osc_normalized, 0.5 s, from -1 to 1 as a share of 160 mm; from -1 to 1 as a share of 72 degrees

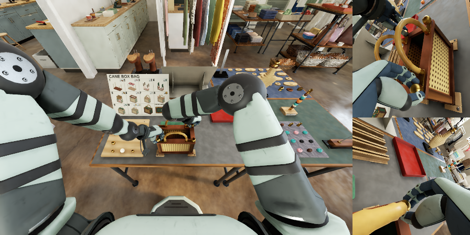R 514 -88 148, -1 0 -100, 58 -82 0, 15, tips 12 26 104, 20 55 105, 5 53 104, -8 36 47. L 423 94 147, 0 0 -100, -71 70 0, 14, tips 15 -27 104, 20 -54 105, 5 -55 105, -8 -36 47. Base. Head 0 50. Camera 131 1 680, 64 0 -77, 0 -100 0

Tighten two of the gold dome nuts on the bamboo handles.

[-0.002, -0.001, -0.006, 0.004, 0.000, 0.510, 0.53, -0.002, -0.023, -0.002, 0.000, 0.024, 0.000, -0.003, 0.026, 0.003, 0.000, 0.000, 0.000, -0.005, 0.000, 0.002, 0.001, -0.001, 0.507, 0.54, 0.001, 0.033, 0.003, 0.002, -0.020, 0.002, 0.001, -0.019, 0.002, 0.000, 0.000, 0.000, 0.000, 0.000, 0.000, 0.000, 0.000]
